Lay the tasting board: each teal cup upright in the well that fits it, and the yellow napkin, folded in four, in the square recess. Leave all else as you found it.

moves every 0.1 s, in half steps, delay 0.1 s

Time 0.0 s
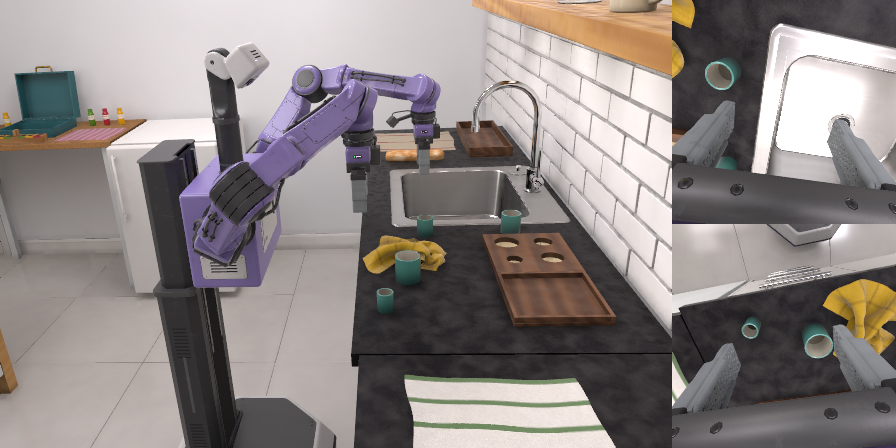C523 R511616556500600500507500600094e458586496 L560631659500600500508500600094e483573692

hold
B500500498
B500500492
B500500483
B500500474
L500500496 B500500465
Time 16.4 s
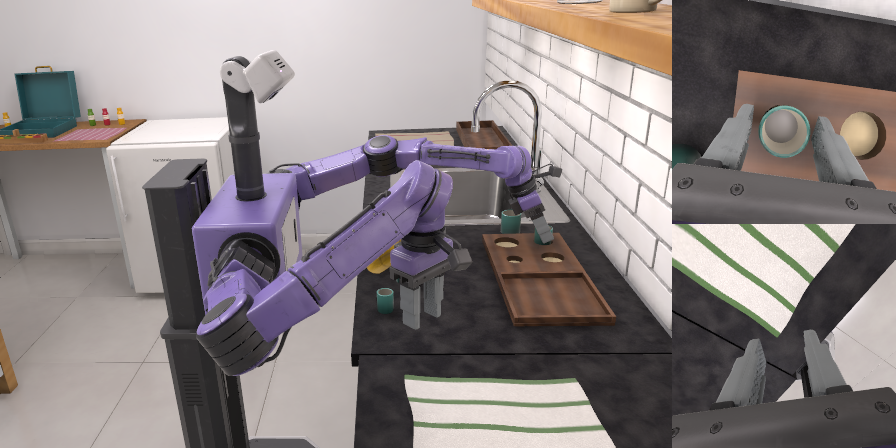C523 R531631459500600500424500435040e463615429 L630662601544590495488500401060e530614638

L496476500
L494432503
L487400513500498500500
L478394535500494498500
L467420564500488496532
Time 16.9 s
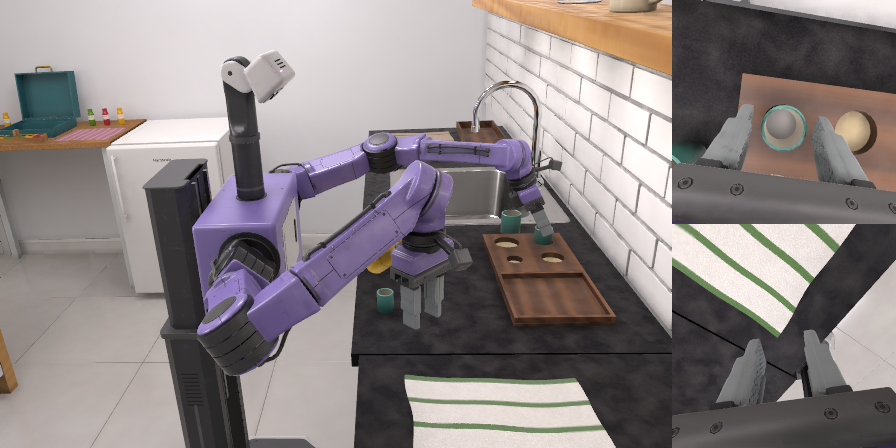C523 R532632459500600500424500435040e463615429 L630655601544590495488500401060e529611638

L457458599499482494500e453474604
L450490628499478492500
L443512643499476490500
L449516626499480492500
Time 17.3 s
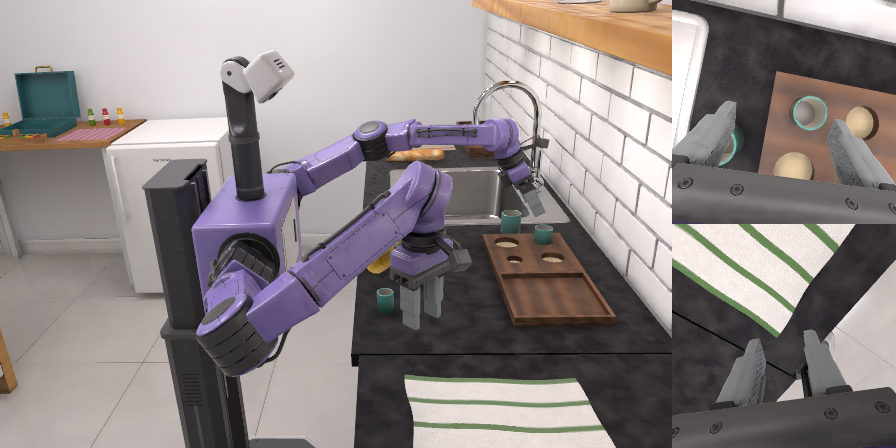C523 R531632459500600500424500435040e463615429 L625646613547588498495500400092e523606650

L463514585
L481508542500492498500
hold
hold
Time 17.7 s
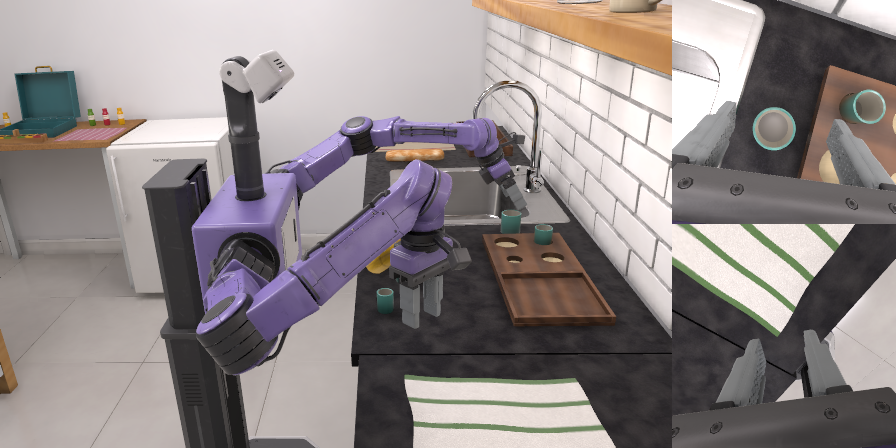C523 R531631460500600500424500435040e463615429 L618648628550586502504500400092e515606664

hold
hold
hold
L500526502500500500482
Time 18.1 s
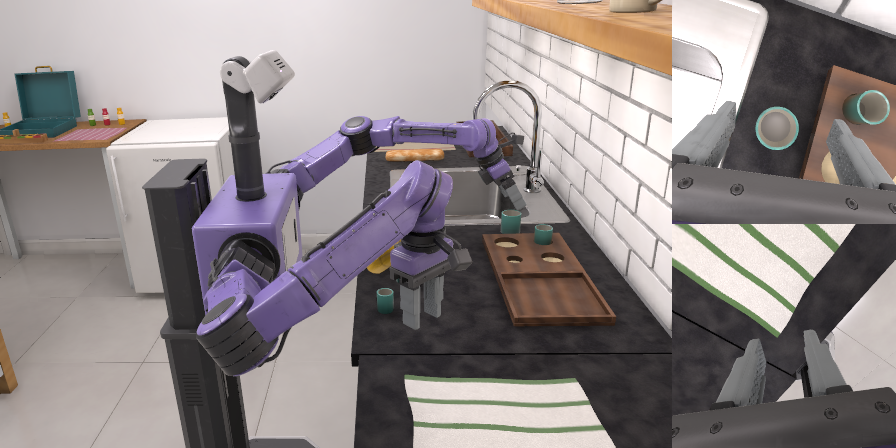C523 R531631459500600500424500435040e463615429 L618648629550586503505500400092e515606664

L500554504
L499576506e502530514
L499578506e502532514
L498564504
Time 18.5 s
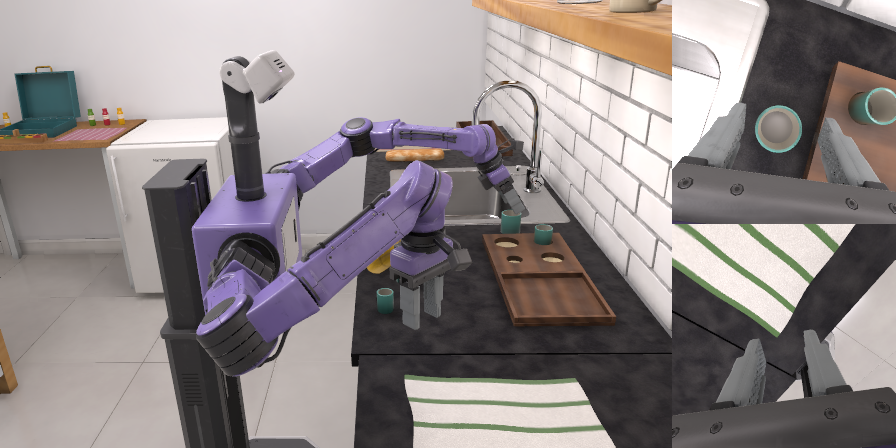C523 R531631459500600500424500435040e463615429 L618653629550587503505500400074e515608665

L498544500
L498524500
L500512500
hold
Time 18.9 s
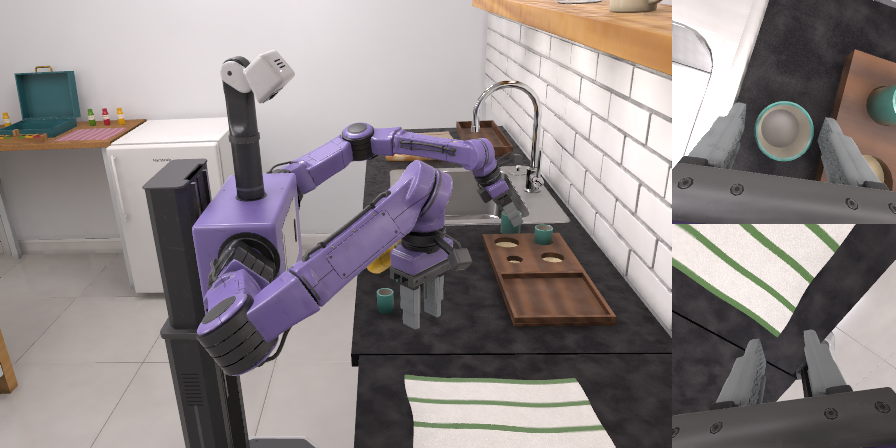C523 R531631459500600500424500435040e463615429 L618662630550587503505500400074e515611666

L500502500498500500460
L500500500498500500460
L500500500500500500460
L500500500500500500490
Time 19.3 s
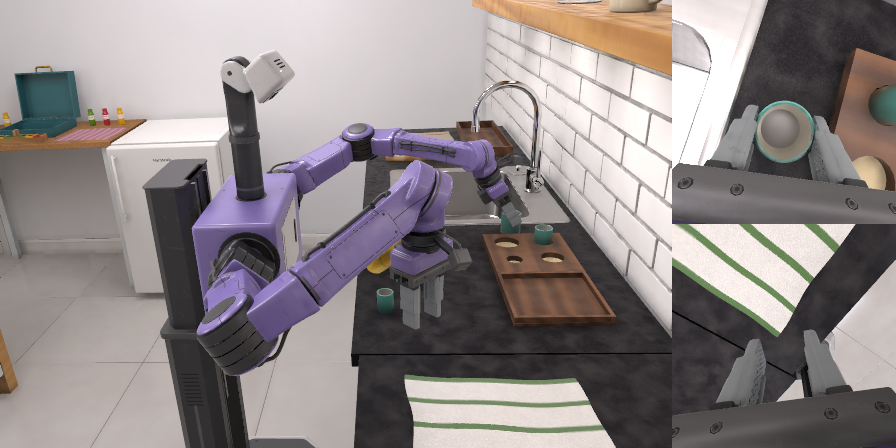C523 R531631459500600500424500435040e463615429 L618662630550587502505500400051e515611666

L500492500500500500490
L500456500500500500490
L500412498
L497384488500502500500
